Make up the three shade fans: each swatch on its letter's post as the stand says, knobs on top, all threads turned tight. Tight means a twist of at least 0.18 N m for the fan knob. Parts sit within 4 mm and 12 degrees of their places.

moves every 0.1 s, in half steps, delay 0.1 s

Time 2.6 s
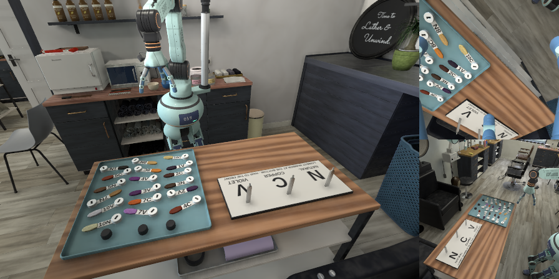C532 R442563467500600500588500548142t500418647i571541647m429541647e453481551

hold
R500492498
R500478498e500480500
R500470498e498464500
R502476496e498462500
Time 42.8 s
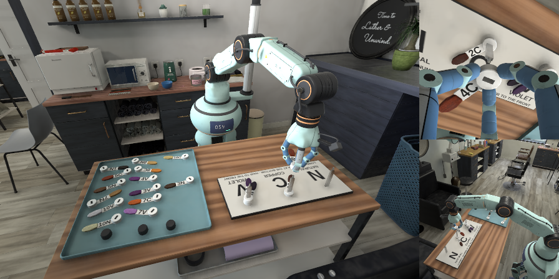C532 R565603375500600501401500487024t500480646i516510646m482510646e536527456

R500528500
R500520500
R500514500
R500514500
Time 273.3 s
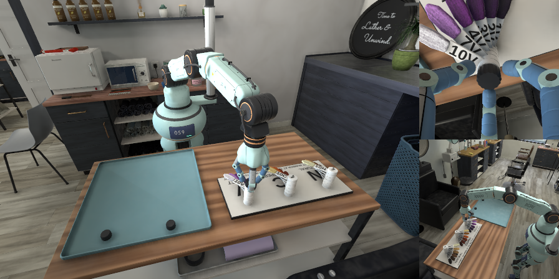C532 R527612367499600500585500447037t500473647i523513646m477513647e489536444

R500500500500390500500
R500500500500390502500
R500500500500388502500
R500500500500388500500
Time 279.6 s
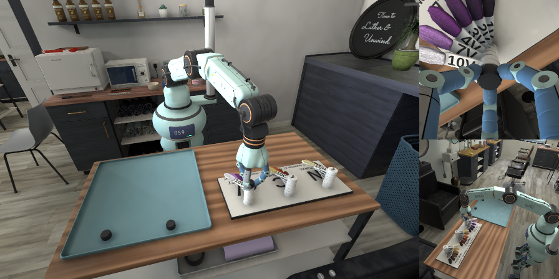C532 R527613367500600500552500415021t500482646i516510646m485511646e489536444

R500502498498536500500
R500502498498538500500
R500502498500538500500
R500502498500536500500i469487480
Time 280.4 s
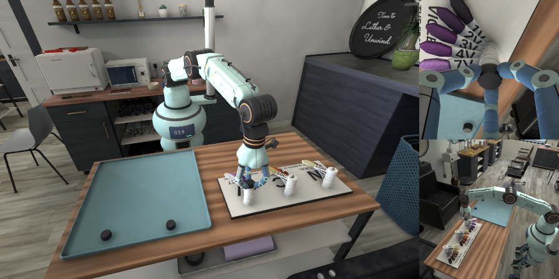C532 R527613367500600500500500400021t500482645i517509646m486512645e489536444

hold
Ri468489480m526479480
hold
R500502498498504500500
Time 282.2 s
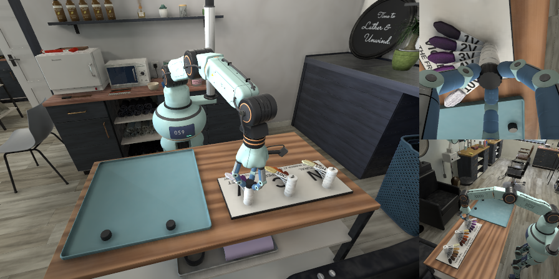C532 R527613367500600500453500412024t500480646i519509646m485512646e489536444

Rt500491500i506505500m491503500
Rt500491500m491502500
Rt500495501m494501501
R500496500
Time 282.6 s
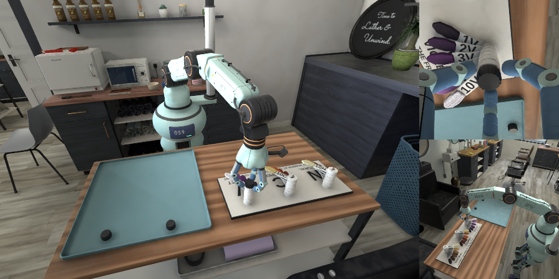C532 R527613367500600500452500412039t500472646i524513646m478515646e489536444

R498480500500498500500
R494464497500494500500
R481466494500480500500
R467480490500464500500
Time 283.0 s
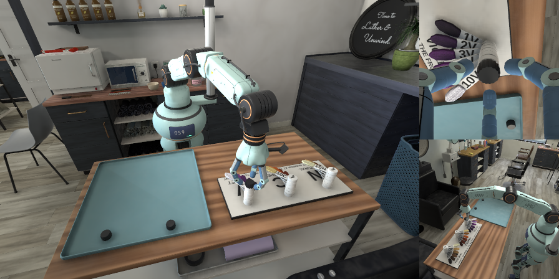C532 R527609367500600500454500411042t500471647i526514646m475515647e489535444

R457498485500450500500
R450510482500440500500
R446518480500432502500
R442520480500428502500
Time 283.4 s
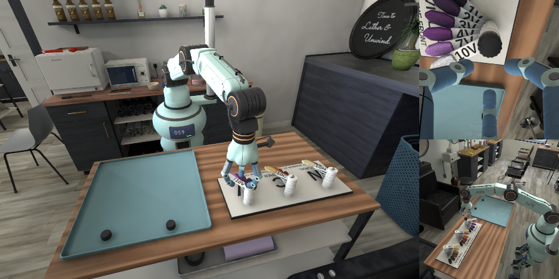C532 R518607364500600500488500401042t500471647i526514646m475515647e484532443

R440522479500426500500
R440520479500426500500
R442520480500426502500
R444522482500426502500
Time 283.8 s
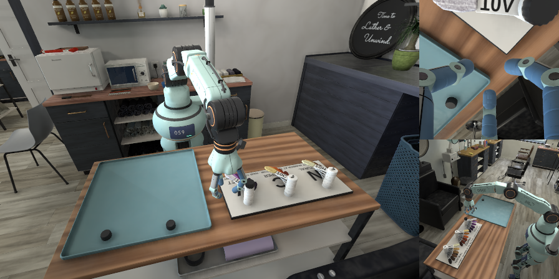C532 R505612359500600500542500409042t500471647i526514646m475515647e478532441

R440522479500426500500
R440520479500428500500
R442518480500426502500
R442520480500424502500
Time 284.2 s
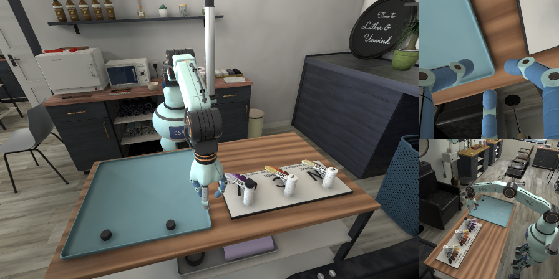C532 R492616355500600500583500444042t500471647i526514646m475515647e472535438

R442522480500426500500
R442520480500426500500
R442520480500428502500
R444520480500428502500
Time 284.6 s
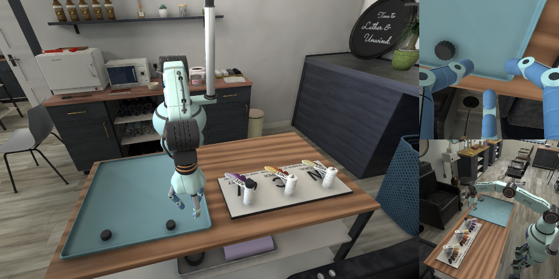C532 R479621351500600500600500497042t500471647i526514646m475515647e465540435

R446520482500432500500
R452516483500438500500
R459514486500448500500
R469512489500460500500
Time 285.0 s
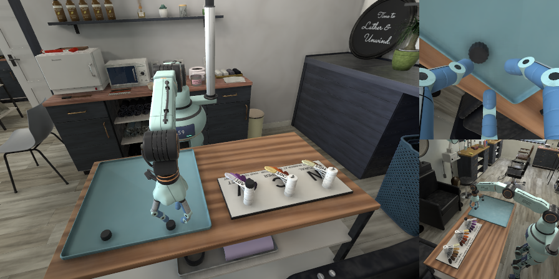C532 R467625347500600500589500546042t500471647i526514646m475515647e459547432

R483506494498478502500
hold
hold
hold
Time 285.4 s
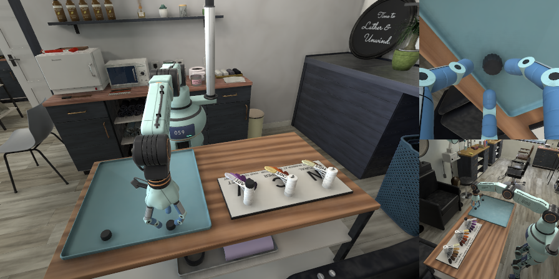C532 R463626346499600499578501563042t500471647i526514646m475515647e457549432

R502516502
R503530506
R503532506
R502526502
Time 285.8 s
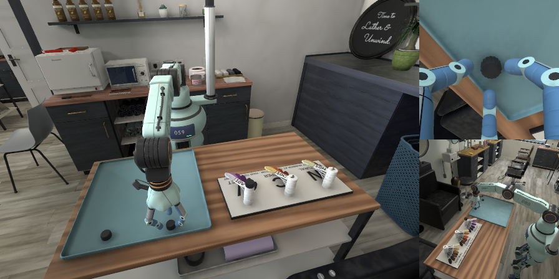C532 R463630346499600499578501562042t500471647i526514646m475515647e458549432

R500518500
R500512500
R500506500
hold
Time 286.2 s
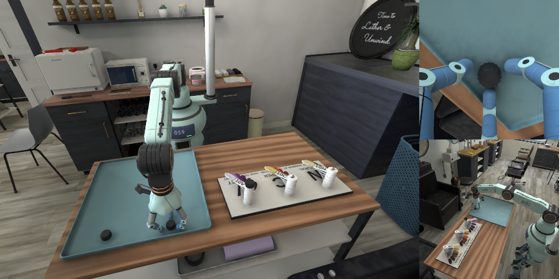C532 R463634347499600499578501562042t500471647i526514646m475515647e458551431

hold
Rt500506500i496498500m504497500
hold
Rt500506500m505497500
Rt500506500i496498500m505497500
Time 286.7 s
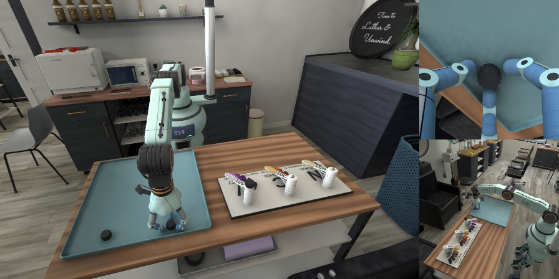C532 R463634347499600499578501562036t500475647i523513646m478513647e458551431

Rt500506500i496498501m505497500
Rt500506500m505497500
Ri496498500m502498500
Rt500503498i496498498m504497498
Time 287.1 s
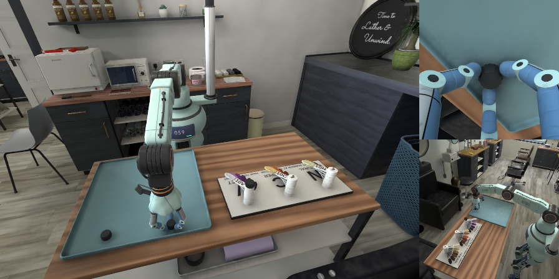C532 R463634347499600499578501562026t500481647i520511647m482511647e458551431

Rt500509496i489493495m511493494
Rt500514492i482490490m518489489
R500496500t500512495i486492493m515491492
R500478500t500511495m514492493
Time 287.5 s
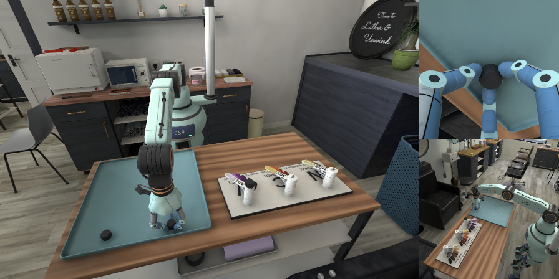C532 R463634347499600499578501562023t500482647i518510647m483510647e458551431

R502460500500498500500
R513448505500490500500
R527444511502482500500
R542448519502474500500
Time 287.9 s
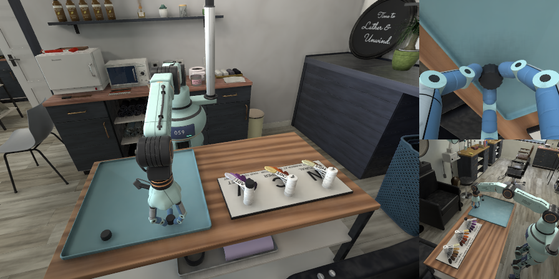C532 R464627347499600499576501565023t500483646i518510647m483510646e458546432

R554456524500466500500
R563460527500462500500
R565466527502464500500
R567468527502464500500
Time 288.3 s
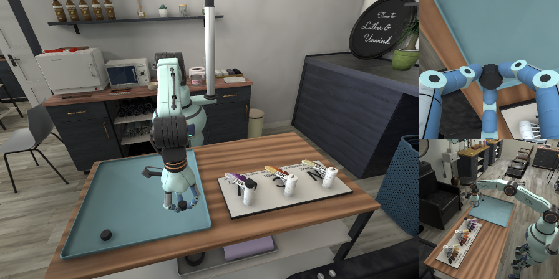C532 R476617352499600499559501581023t500483646i518510647m483510646e464535436

R565470527500462500500
R565470527500462498500
R567468527500464498500
R565470527500464500500m513491493
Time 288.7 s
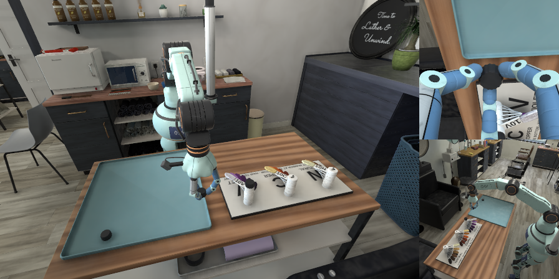C532 R490610357500600500534501594023t500483646i518510647m483510646e471528440

R565470527502462500500
R567468527502462500500
R564470525500464500500
R556476522500468500500
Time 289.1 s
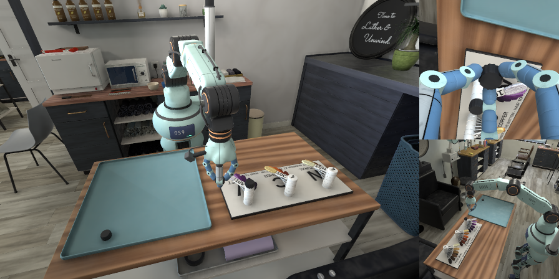C532 R505603363499600500507500600023t500482646i518510647m483510646e477524444

R544480519500476500500
R523488511500488498500
hold
hold
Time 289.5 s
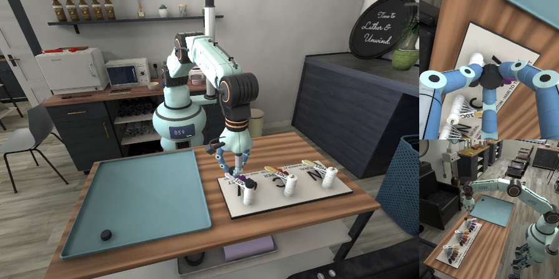C532 R514599367500600500488500599023t500482646i518510647m483510646e482523447

R500502498500500500500
hold
R500500500
B500502500
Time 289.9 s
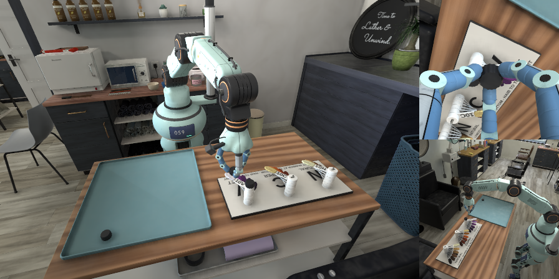C532 R514599367500600500488500599023t500482646i518510647m483510646e482523446

B500507500
B501513500
B501519500
B501523500
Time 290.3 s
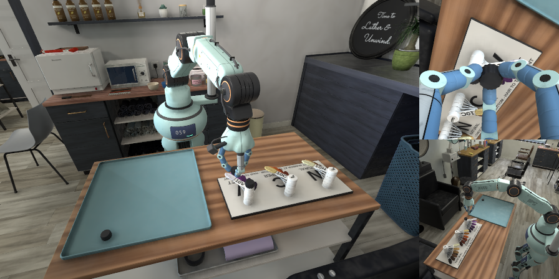C532 R517599367500600500488500599023t500482646i518510647m483510646e484523447

B501527500
B502530500
B502533500
B502535500
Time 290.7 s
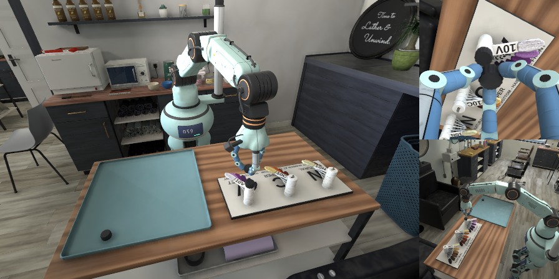C532 R528599369500600500488500599023t500482646i518510647m483510646e495523449

B502536500
B501536500
B501535500
B502534500
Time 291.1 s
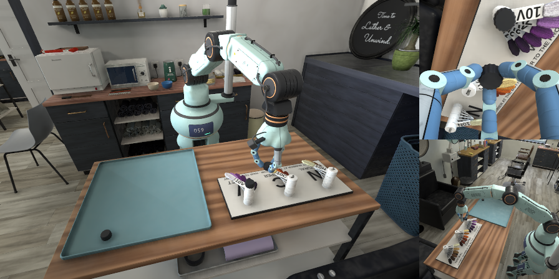C532 R544599372500600500488500599023t500482646i518510647m483510646e511523451

B502533500
B501530500
B501526500
B501521500
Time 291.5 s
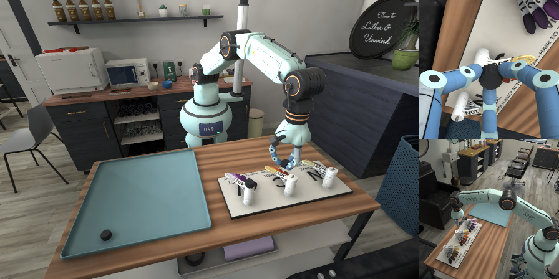C532 R558599374500600500488500599023t500482646i518510647m483510646e525523454

B501516500
B501512500
B501507500
hold
